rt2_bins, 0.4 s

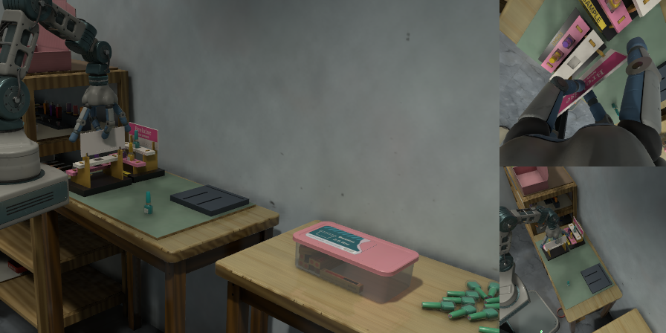R 522 127 199, 2 -3 -100, -21 -98 2, 0, tips 0 -7 157, 101 0 154, 0 11 157, -109 0 151. Camera -843 -1136 635, 85 45 -28, 48 -88 4

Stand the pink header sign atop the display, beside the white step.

0 128 128 121 128 128 128 254 128 128 128 128 128 128 128 128 128 128 128 128
